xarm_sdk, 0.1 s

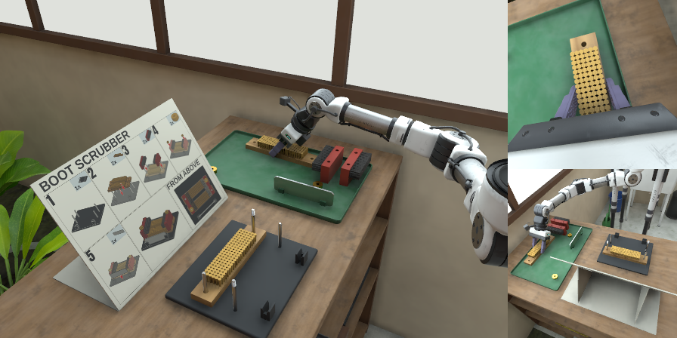R 891 -320 21, 58 4 -82, 6 -100 0, 49. Base. Camera 268 679 729, 48 -68 -55, -82 -57 -2
arm.set_servo_cartesian([890.5, -320.4, 21.3, -179.9, -35.3, 3.6])
arm.set_gripper_position(382)
base.move(0.0, 0.0, 0.0)

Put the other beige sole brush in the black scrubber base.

arm.set_servo_cartesian([890.5, -320.4, 30.3, -179.9, -35.3, 3.6])
arm.set_gripper_position(304)
